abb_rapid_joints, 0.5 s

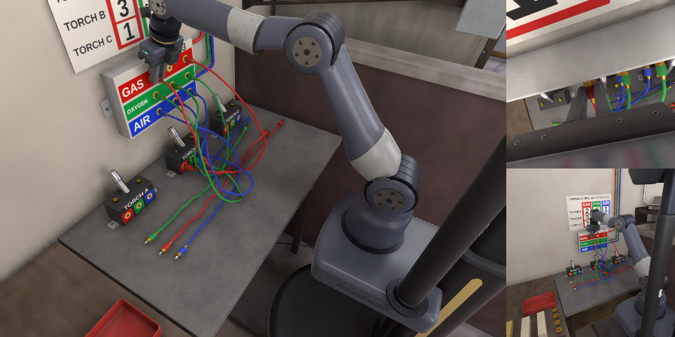R joints -5 44 36 -2 78 5, 711 50 317, 37 0 -93, 0 -100 0, 15. Torso joints 462. Base. Camera 88 620 748, 35 -63 -69, -86 -51 3
MoveAbsJ [-5.0,44.5,35.7,-2.0,78.3,4.8], vmax, fine, tool0;
g_MoveTo 14.7;
Set_torso [461.6];
Set_base [0.0,0.0,0.0];

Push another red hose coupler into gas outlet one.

MoveAbsJ [-5.0,44.6,35.6,-1.8,78.8,4.8], vmax, fine, tool0;
g_MoveTo 27.7;
Set_base [-0.2,0.0,0.0];
